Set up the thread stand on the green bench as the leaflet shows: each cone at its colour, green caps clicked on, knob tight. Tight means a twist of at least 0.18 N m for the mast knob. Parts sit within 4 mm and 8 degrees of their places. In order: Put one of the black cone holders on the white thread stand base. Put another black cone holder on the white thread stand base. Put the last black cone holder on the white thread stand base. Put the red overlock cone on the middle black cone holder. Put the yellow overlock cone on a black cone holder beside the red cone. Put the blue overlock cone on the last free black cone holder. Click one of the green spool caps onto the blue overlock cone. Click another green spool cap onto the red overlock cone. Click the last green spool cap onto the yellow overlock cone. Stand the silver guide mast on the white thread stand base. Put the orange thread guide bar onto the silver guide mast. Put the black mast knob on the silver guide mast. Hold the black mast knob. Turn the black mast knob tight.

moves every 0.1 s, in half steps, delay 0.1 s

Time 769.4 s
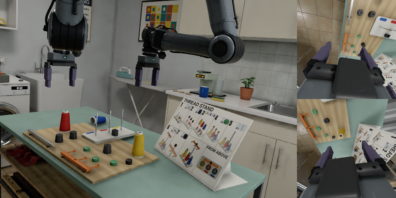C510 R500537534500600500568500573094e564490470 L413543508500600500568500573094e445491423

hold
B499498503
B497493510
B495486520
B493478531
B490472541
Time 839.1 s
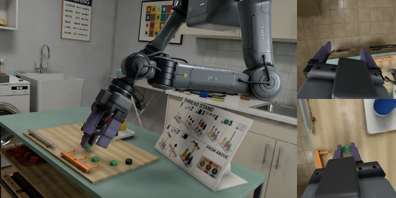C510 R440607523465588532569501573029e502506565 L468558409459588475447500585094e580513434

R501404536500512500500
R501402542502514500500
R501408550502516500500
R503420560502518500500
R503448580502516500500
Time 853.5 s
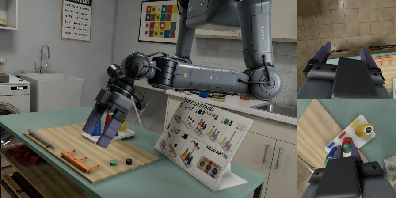C510 R457582578491596528596500528029e543511597 L468558409459588475447500585094e580513434

R502500498
hold
R502490496
R502468490
R507470466500494500500
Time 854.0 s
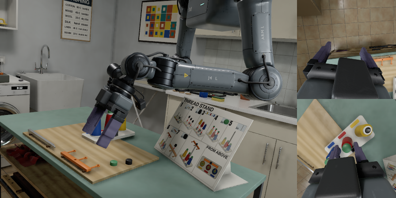C510 R457580578492595529596500528047e544511597 L468558409459588475447500585094e580513434

R515496432500484500500
R520520410500476500500
R520530404500470500500
R520534406500466500500
R519532410500464500500
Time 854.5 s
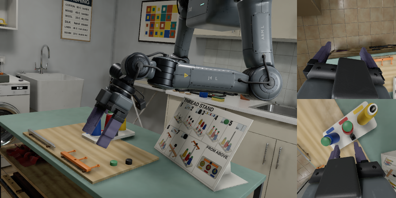C510 R462581557486595527588500547047e537511598 L468558409459588475447500585094e580513434

R517532412498462498510
R517530416498462498500e454498485
R519528416498464500500
R517528420498464500500
R519530416498464498500
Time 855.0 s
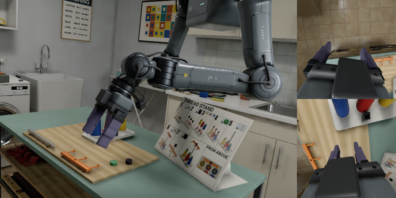C510 R466588535478595521569499573047e526510595 L468558409459588475447500585094e580513434

R519530414500464498500
R518530410500464500500
R520532406498464500500
R520532406498466500500
R520532410500472500500
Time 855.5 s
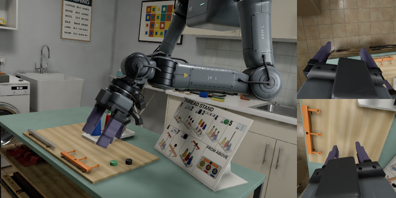C510 R471598508473596512537499593057e513510578 L468558409459588475447500585094e580513434

R517526426500480500500
R513518446498486498500e487498452
R507510470498492498500
hold
R502502498500500500500
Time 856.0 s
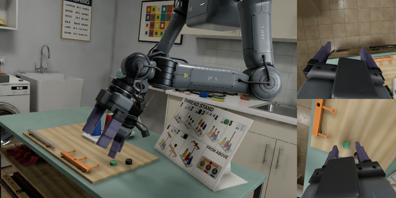C510 R475603493472596507523499597057e510510567 L468558409459588475447500585094e580513434

hold
hold
R498522500
R498544502
R498544502
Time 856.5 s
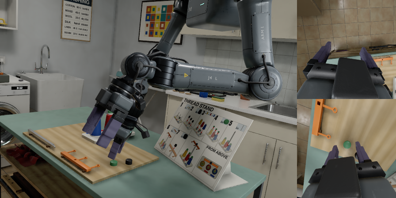C510 R475606493472596507523499597057e510510566 L468558409459588475447500585094e580513434

R496532502498500502500
R496518500
hold
hold
R500500500500500500460
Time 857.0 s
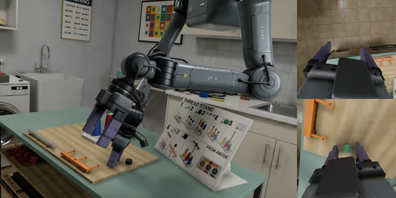C510 R474613493471595507523500597057e510510561 L468558409459588475447500585094e580513434

R500500502500500500460
R500500500500500500460
R500500500500500500460
R500500500500500500461
hold
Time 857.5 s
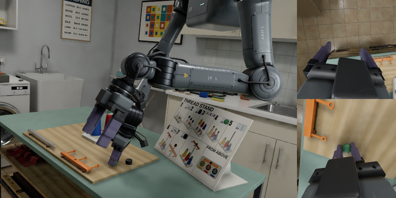C510 R474613493471595507523500597029e510510562 L468558409459588475447500585094e580513434

hold
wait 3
R500478502
R500454510500502500500
R499440536500510500500
R499434560500520500500
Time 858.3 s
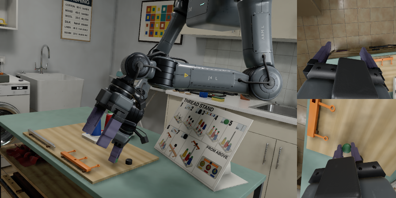C510 R474608494471595506523501597028e510510566 L468558409459588475447500585094e580513434

R497434578502528498500
R497438584502532498500
R497446586502536500500
R497456588502538502500
R497466588500536500500
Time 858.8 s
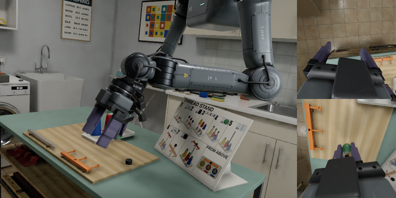C510 R473591514474596514548500588028e520511587 L468558409459588475447500585094e580513435

R497472586500536500500
R499480586502538500500
R497484584502536500500
R497488584502536500500
R499488584502536500500
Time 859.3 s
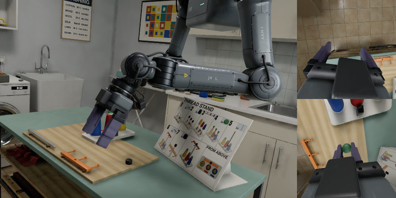C510 R473584538481596522575500566028e533510599 L468558409459588475447500585094e580513435

R499488584500536500500
R497488584500536500500
R497488588502536500500
R498486590502536502500
R498486596500536502500
